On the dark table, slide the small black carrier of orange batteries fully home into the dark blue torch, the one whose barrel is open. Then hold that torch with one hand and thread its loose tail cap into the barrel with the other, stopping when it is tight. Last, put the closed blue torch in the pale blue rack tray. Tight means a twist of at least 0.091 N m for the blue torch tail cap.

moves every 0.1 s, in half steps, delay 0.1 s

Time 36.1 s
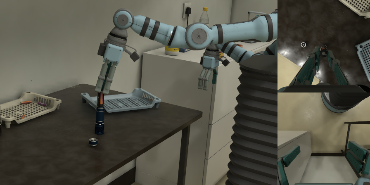C516 R591634767500600500446500416120e639596736 L476598615476597499496500600021e549553616

L500524500
L500530500
L502534499
L502544499501500497500
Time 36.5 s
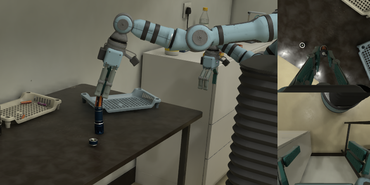C516 R592634767500600500446500416120e639596736 L476601615474597499496500600021e550554616

L497550499
L495550499
L495540499
hold
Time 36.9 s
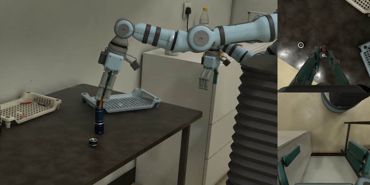C516 R592634767500600500446500416120e640596736 L476605615474597499496500600021e550555616

hold
L499522498500500496504
L499518498
L499512498
